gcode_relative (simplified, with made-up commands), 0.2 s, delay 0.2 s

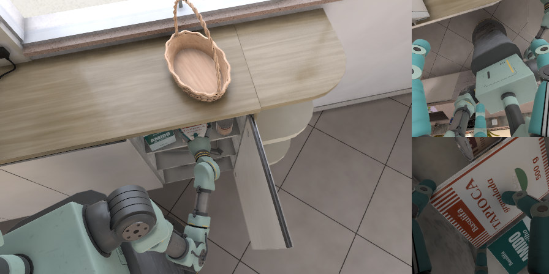R 336 -506 901, 90 -23 -37, 3 89 -46, 112, tips 0 -74 147, 37 21 147, -64 40 147. L 313 -19 1572, 0 0 -100, 0 -100 0, 142, tips 0 82 147, 71 -41 147, -71 -41 147. Camera -118 -344 1956, 35 -16 -92, -47 -88 -2

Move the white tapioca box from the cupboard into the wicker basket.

T1 G91 G1 X-5.6 Y0.2 Z9.5 A0.3 B-0.3 C-0.2 S96.2
T2 G91 G1 X0.3 Y-0.1 Z-0.1
